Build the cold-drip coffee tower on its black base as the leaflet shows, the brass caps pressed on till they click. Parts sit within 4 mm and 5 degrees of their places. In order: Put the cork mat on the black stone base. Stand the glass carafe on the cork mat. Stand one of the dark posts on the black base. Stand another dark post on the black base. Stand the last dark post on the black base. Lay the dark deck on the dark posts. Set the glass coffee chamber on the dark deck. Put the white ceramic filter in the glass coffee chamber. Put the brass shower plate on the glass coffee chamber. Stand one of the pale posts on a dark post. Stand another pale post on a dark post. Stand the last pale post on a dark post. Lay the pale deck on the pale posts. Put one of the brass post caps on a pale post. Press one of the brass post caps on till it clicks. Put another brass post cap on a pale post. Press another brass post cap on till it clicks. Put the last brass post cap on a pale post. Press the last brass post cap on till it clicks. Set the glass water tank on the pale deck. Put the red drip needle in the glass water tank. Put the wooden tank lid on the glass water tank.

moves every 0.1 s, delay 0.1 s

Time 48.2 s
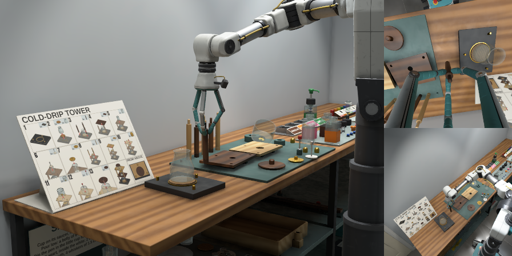C511 R510588699498600499403498475013t500490698i513508699m488507699e589489741

R502499451499500501500
R500499441i474488488
R496499435e471505476
R492499434499500501500e468504472
R488499435
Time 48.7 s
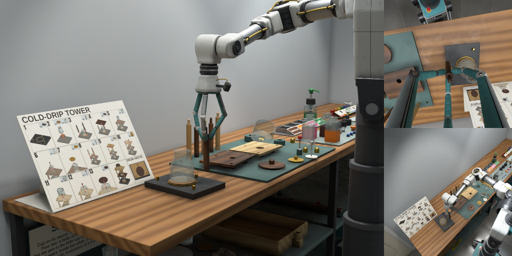C511 R509588675497600498403497475013t500490698i512508699m488507699e581491735

R486500438499500501500
R486499448
R488499459
R492498476
hold
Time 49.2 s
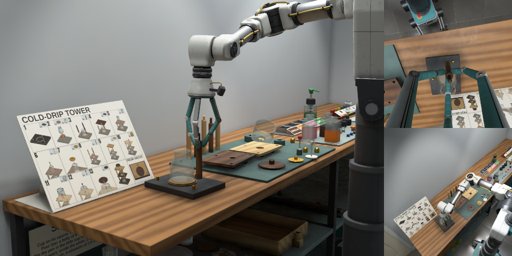C511 R503588652496600497403496475013t500490698i512508699m488507699e567494720

hold
R501499499500500501500t500515495i475487489m525487488
R501499499
hold
R500500498
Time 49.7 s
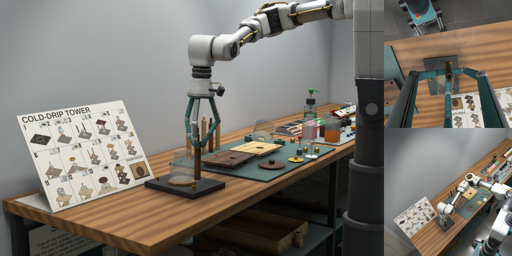C511 R503588650495600497403495475013t500489699i513508699m488507699e566495719

R495503494
R491507490501500499500
R491511490
R494514493
R497515497e498505495
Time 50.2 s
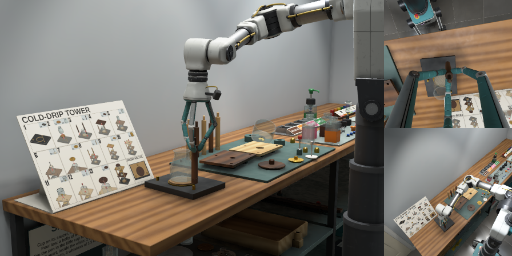C511 R500591648497600498403496475013t500489699i513508699m488507699e564496715

R500514498e499504497
R500509498e500504498
hold
hold
R501501499
